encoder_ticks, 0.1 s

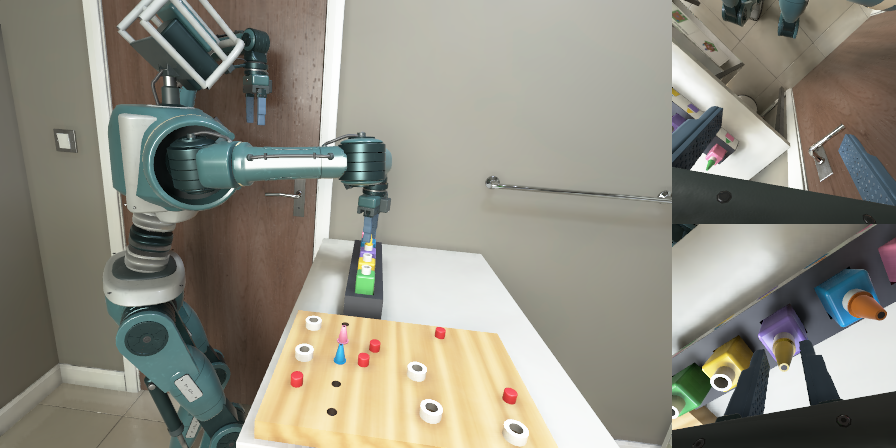R joints 97 33 -101 89 -84 83 -73, 506 -151 145, 0 0 -100, 79 61 0, 30. L joints -17 140 65 115 149 -95 65, 266 147 427, 0 0 -100, 0 100 0, 110. Torso joints 441. Base. Camera -46 -980 479, 45 84 -29, 89 -45 7
3153,2429,901,3060,1097,2995,1213,30,1857,3645,2790,3355,3741,972,2787,110,441,0,0,2048

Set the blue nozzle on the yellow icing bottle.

3192,2456,922,3085,1124,3038,1211,30,1858,3646,2791,3356,3741,973,2788,110,441,0,0,2048
